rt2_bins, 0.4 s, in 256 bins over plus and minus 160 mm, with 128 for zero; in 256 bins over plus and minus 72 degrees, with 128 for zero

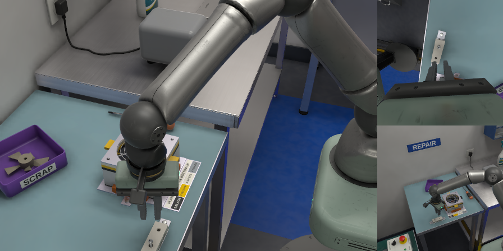R 443 375 877, 0 0 -100, 95 33 0, 16. Base. Camera 191 894 1586, 24 -72 -65, -95 -32 0

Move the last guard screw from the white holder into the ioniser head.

0 119 153 121 128 128 128 218 128 128 128
